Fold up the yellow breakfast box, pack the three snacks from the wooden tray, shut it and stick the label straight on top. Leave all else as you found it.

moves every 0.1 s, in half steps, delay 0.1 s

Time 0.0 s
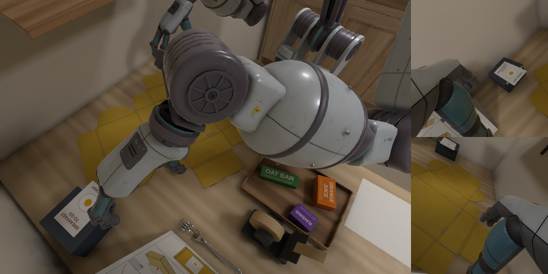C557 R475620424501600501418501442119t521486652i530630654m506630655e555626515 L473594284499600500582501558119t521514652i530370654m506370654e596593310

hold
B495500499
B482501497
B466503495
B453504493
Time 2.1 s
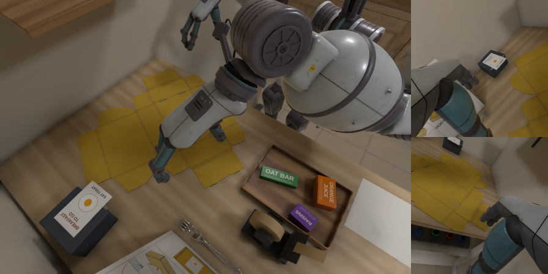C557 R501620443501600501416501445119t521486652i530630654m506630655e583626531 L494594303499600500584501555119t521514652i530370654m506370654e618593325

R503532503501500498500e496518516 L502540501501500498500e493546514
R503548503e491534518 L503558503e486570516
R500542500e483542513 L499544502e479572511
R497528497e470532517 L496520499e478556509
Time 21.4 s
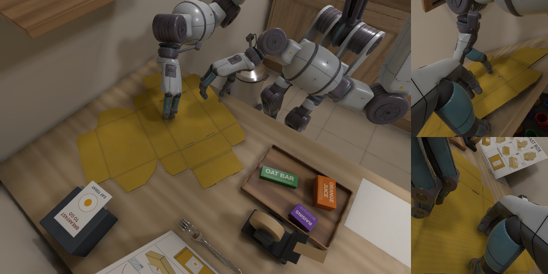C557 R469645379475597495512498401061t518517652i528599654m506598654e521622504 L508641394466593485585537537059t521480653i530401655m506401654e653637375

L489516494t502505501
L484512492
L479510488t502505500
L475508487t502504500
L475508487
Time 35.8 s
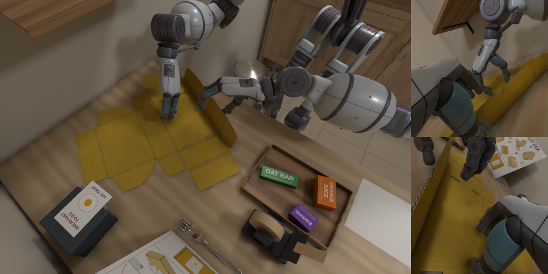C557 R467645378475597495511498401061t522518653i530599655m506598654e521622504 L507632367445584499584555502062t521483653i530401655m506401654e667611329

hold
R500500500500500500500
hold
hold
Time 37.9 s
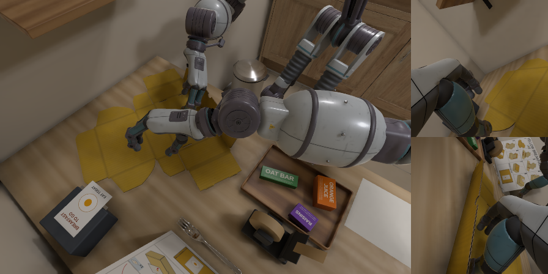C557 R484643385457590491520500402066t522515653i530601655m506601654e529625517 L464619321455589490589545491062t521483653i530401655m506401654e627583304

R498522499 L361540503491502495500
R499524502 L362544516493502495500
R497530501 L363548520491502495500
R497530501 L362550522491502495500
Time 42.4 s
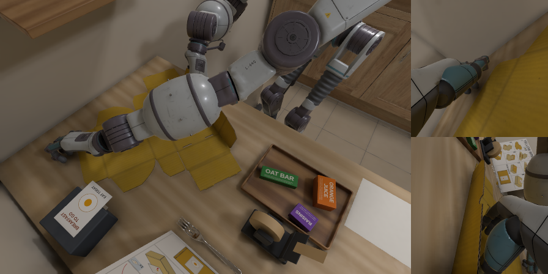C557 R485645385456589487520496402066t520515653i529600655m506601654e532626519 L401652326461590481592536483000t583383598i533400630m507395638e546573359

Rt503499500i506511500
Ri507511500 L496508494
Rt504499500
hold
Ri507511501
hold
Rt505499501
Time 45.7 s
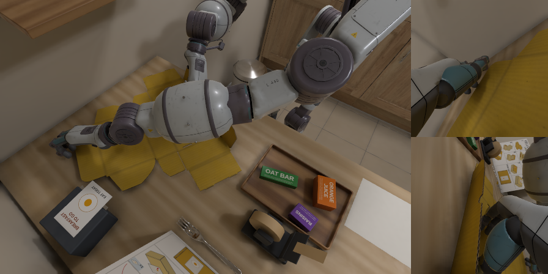C557 R484645385456589488520496402066t521515653i530600654m506601654e531626519 L406647328463591480593535485000t583383598i532395631m507395638e559577341

L522486515i502516494
L524486517i502518493
L525488518i502519493
Rt504499501 L527490518i502519493
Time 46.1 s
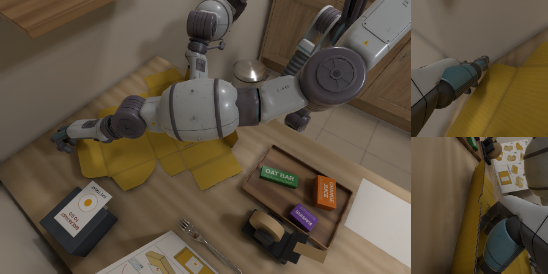C557 R485645385457589488521497402066t523515653i531601654m506601654e531626519 L410642331463591480593534486000t583383598i534403627m507395638e564579336

L523482508i500496503
Rt503498501i505514500 L522488510i499489505
L524496511
Ri504514500 L527500514i499495502e533512480
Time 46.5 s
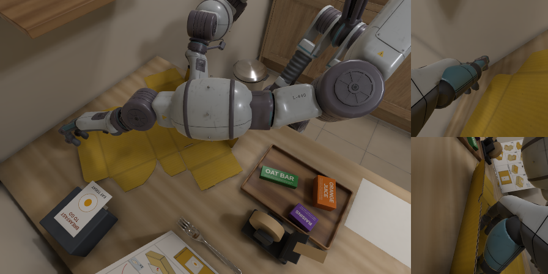C557 R485645385457589488520497402066t523516653i531601654m506601654e531626519 L417638334462590480592535483000t583383598i534403629m507395638e572582331

Rt503497500 L529506515e535514481
Rt502497500i504514501 L531512515e535520487
Ri504514501 L531522515e535526491
L529526515e534524495
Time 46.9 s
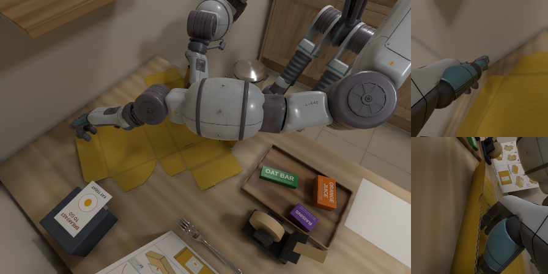C557 R485645385457589488521497402066t522515653i530601655m506601654e531626519 L424638338462590480592535483000t583383598i533400630m507395638e579586327

Ri504515500 L509520503e513510498
L470496483e477480504
Ri504515500 L435486468e442456513
L419502460e425450526
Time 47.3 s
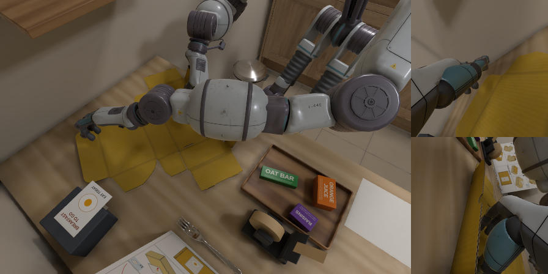C557 R485645385457589488521496402066t522515653i530600655m506601654e531626519 L423638338462590481592535483000t583383598i533400630m507395638e581587327

L425514460e426454533
Rt502497501i504516500 L436498464e438456529
L453474472e458460515
L476460485e482472496
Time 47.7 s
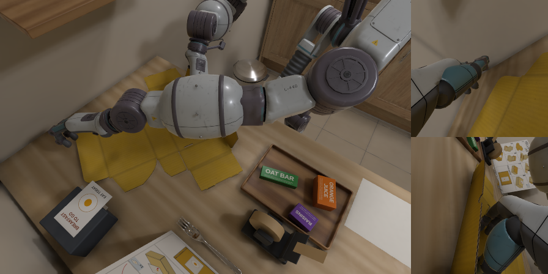C557 R485645385457589488521497402066t522515653i530601655m506601654e531626519 L410636331462591481592535483000t583383598i533400630m507395638e566577332

L490466492e500484487
L494480494
hold
Rt502497500
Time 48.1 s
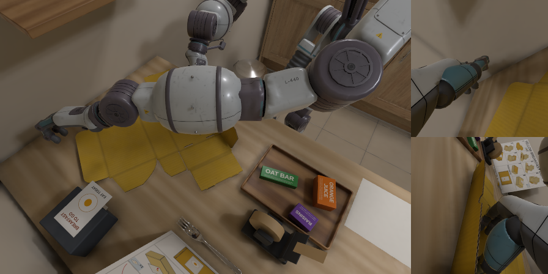C557 R485645385457589488521497402066t521515654i530601655m506601654e531626519 L408628330462590481592535483000t583383598i533400630m507395638e564572331

Rt502496500
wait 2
Ri505516499 L494512494
Rt502496500 L494514494
hold
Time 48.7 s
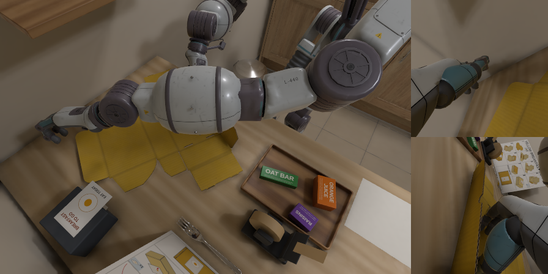C557 R485645385457589488520497402066t521515653i530601654m506601654e531626519 L408629330462590481592535483000t583383598i533400630m507395638e564572331

Ri505516500
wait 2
Le499494497
Le496476488
Ri505516501 Le493458483
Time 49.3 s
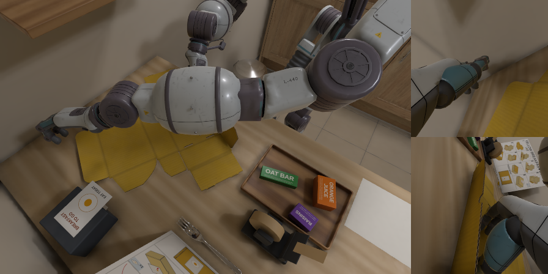C557 R485645385457589488520497402066t521515653i530601654m506601654e531626519 L408629330462590481592535483000t583383598i533400630m507395638e564572331

Le490452481
Le489450483
L496510494e488452487
Le487452489
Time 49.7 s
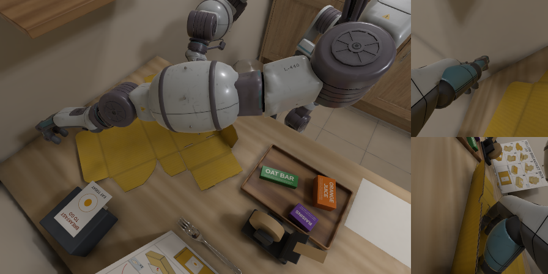C557 R485645385457589487521496402066t521515653i530601655m506601654e531626519 L408629330462590480592535483000t583383598i533400630m507395638e562563328

Le486452493
Rt502495501 L495510496e484454496
L493506495500500500500e485454499
Le485458501
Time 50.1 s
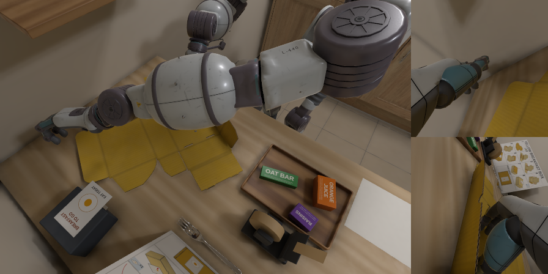C557 R485645385457589488521496402066t522515653i530601655m506601654e531626519 L408629329462590480592535483000t583383598i533400630m507395638e559554326

Le484460503
Rt501495500 Le486462503
Le485466505
Le487470508
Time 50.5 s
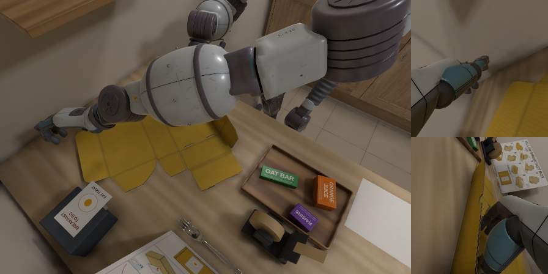C557 R485645385457589488521497402066t521515653i530601655m506601654e531626519 L408629329461590480592536483000t583383598i533400630m507395638e556546327

Le487470508
Ri505517499 Le487474508
Rt502496500 L496510494e489478507
Rt503497500 Le489478507
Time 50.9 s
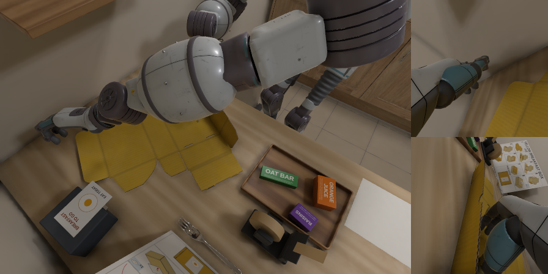C557 R485645385457589487521496402068t520513653i530601654m506601654e531626520 L408629329462590480592535483000t583383598i533400630m507395638e554540328

Le489480507
Le491482507
Rt504499500 L495508496e491484507
Le493484508
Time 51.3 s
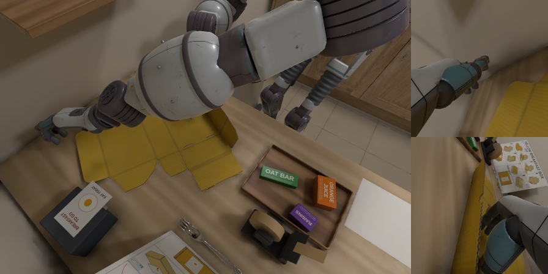C557 R485645385457589487521496402069t520513653i530602654m506601654e531626520 L408629329462590480592535483000t583383598i533400630m507395638e552537329

Rt504500501i505516501 L495508496e493486508
Rt505500501 Le493486508
Rt505501501 Le493488508
L489520494e488502515
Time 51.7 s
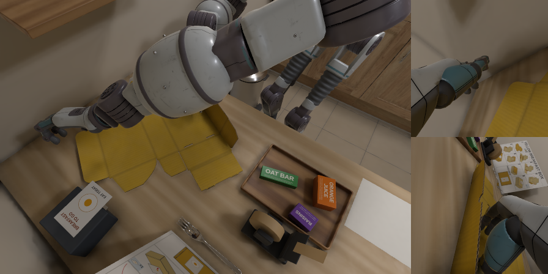C557 R485645385457589487521496402068t520513653i530601655m506601654e531625520 L408629329462590480592535483000t583383598i533400630m507395638e551534331

Rt505501501 L472552483e480552537
L459588477
R491550495t502503500i501502500m500499500 L464594483
Rt502508500i500496500m500498500 L475572487
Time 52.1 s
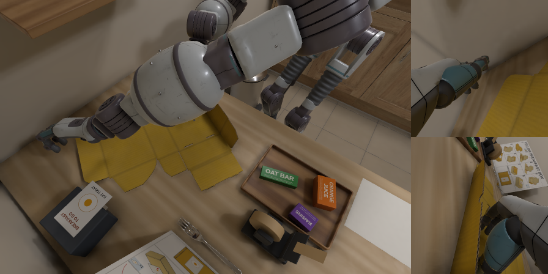C557 R485645385457589487521496402068t520513654i530601655m506601654e531625520 L403640327463591481592535483000t583383598i533400630m507395638e546543338

Rt502513499i500493500m500496500 L483558488499500502500
Ri501493500 L484558490
Rt504510499i502496500m500499499 L488548493
Rt504503500i502499501m500501500 L490532498
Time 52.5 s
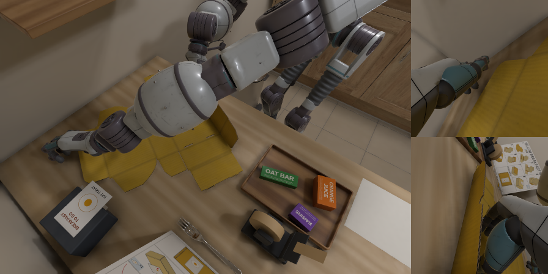C557 R486645384457589487521496402058t518519653i527597654m506598654e531626519 L401650325462591481592535483000t583383598i533400630m507395638e543560353

Rt504500500i503501501m500502500 L492518497
Ri502502501 L498518499
Rt504498501 L501516498
Rt504497501m500501500 L504512499e517478442
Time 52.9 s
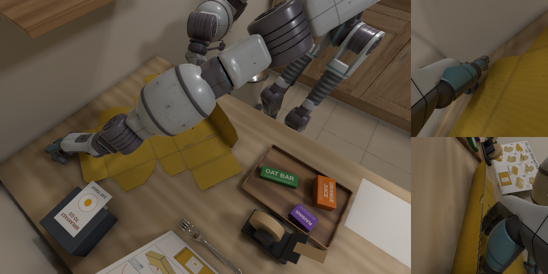C557 R486645384457589487521496402058t518520652i527597653m506599654e532626519 L401653326462590481592535483000t583383598i533400630m507395638e542568362

Ri503502501 L508510503e522476434
L511510506
Rt503496501i502503502 L511510506
L508510507
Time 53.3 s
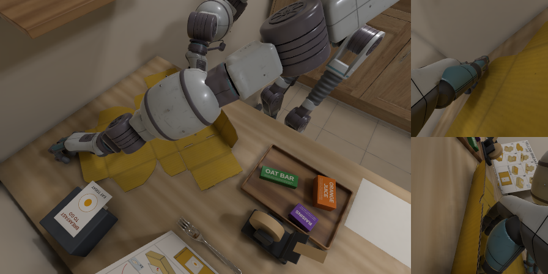C557 R486645384457589487521496402058t518520652i527597653m506600654e532626519 L403653326461590480592536483000t583383598i533399630m507395638e545563350

L505510504
Ri503504501m500501500 Li501500500
hold
hold
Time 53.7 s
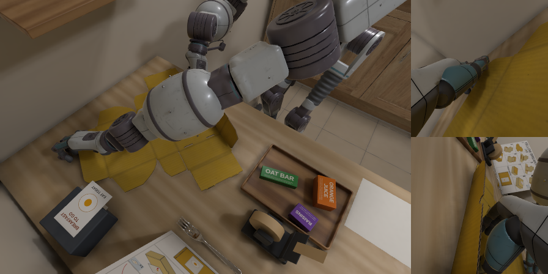C557 R486645384457589487521496402058t518520653i527597653m506600654e532626519 L405653327461590481592536483000t583383598i533399630m507395638e547561345

L501502503i500501500
L511496506
L514490507i500502500
L516490510i500504499
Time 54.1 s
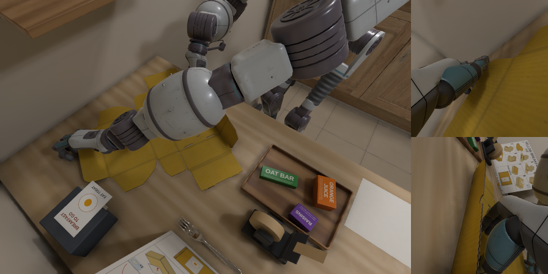C557 R486645384457589487521496402059t518520653i527597653m506601654e532626519 L406652328462590480592535483000t583383598i533395631m507395638e548558342

L516486510i501507498
L515486512i501509498
L519488513i502511497
L521490514i502512497
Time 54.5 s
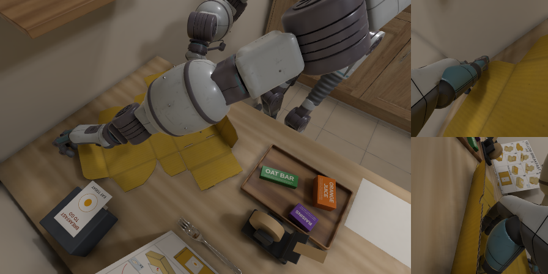C557 R486645384457589487521496402059t518520653i527597653m506601654e532626519 L409647329462590480592535485000t583383598i532393631m507395638e550550336

L524492517i502513496
L527494518i501514497
L525490513e518466468
L528492512
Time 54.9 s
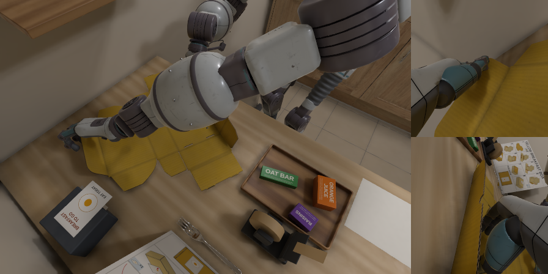C557 R486645384457589487521496402058t518520653i527597653m506601654e532626519 L414643332462590481592535484000t583383598i533403628m507395638e553543330

L532498516i500503499
L534502519i500502500
L536510519
L534518517i500501500
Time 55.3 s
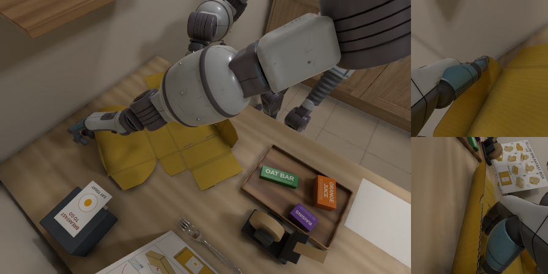C557 R486645384457589487521496402058t518520653i527597653m506601654e532626519 L421641336462590480592535483000t584383598i533403629m507395638e557537324

L534524519i501502499
L525526518
L492508499t497497500
L451488476t499499500e473492526
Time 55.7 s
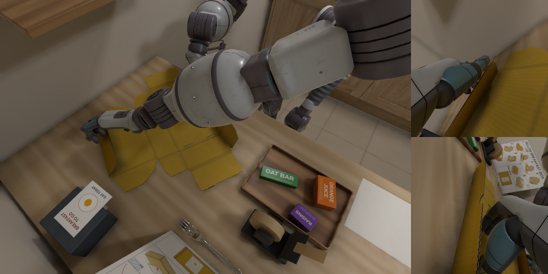C557 R486645384457589487521496402059t518520653i527597653m506601654e532626519 L428644339462590481592535483000t584383598i534400629m507395638e561538320

L424492462i500502500e458504546
L419510460
L432508465i500499501
L447484470i499498501
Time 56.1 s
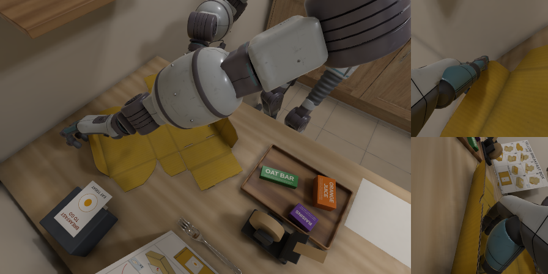C557 R486645384457589487521496402058t518521653i527597653m506601654e532626519 L414642332462591481592535483000t583382599i534403629m507395638e554540328

L469460480i499497501
L486456493
L493470495
Li500499500
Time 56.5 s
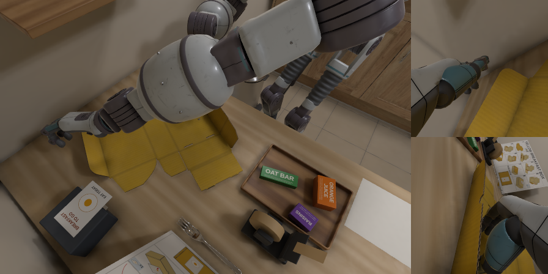C557 R486645384457589487521496402058t518520653i527597653m506601654e532626519 L409633330462590481592535483000t583382599i533400630m507395638e550536332

hold
hold
hold
hold
L494506498
